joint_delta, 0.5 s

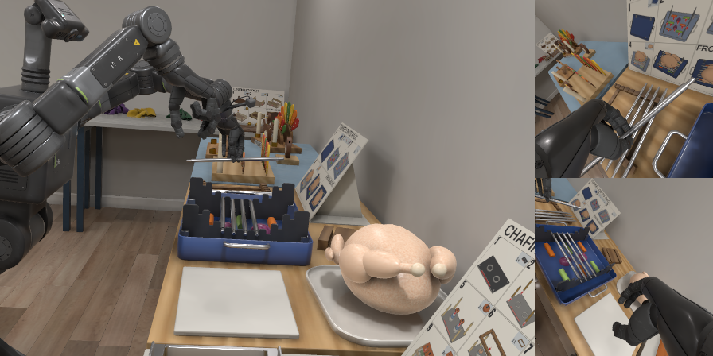R joints 112 67 -63 107 98 -94 19, 422 -293 1182, 0 0 -100, 90 43 0, 32, tips 15 23 124, 23 71 125, 7 70 126, -10 40 66, -21 39 60. L joints 127 52 -120 98 79 -88 110, 528 345 1015, 5 -17 -98, -42 -90 13, 7, tips 16 -36 124, 21 -58 125, 4 -58 126, -12 -56 122, -28 -54 109. Torso joints 254. Base. Camera 488 -1456 1349, 8 97 -21, 99 -6 8

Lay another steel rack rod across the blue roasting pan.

R499501500501500502500499t500501500i500500500m500499500l500500500 L505453517650413535513493t499486495i500508497m499504498r500501500l500500500 T501 B500500500
